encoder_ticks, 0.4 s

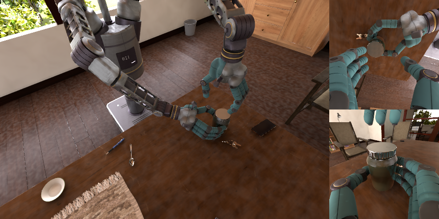R joints 16 93 19 71 123 41 -104, 949 146 67, 74 64 -21, 65 -76 -1, 81, tips 0 -61 231, 37 46 234, 0 49 234, -37 48 234. L joints 11 72 35 48 125 -75 -141, 909 161 224, -1 -1 -100, -96 -28 1, 118, tips 0 75 232, 37 -72 235, 0 -72 235, -37 -73 234. Torso joints 234. Camera 1240 -370 812, -58 34 -74, 59 81 -8
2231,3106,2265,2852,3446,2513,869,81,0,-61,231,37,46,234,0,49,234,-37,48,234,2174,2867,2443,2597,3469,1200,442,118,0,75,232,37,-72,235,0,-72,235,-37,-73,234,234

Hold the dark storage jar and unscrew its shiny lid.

2239,3093,2263,2902,3474,2535,829,66,0,-34,226,37,32,231,0,35,232,-37,32,231,2175,2865,2443,2603,3468,1202,445,119,0,75,232,37,-73,235,0,-73,235,-37,-73,234,234
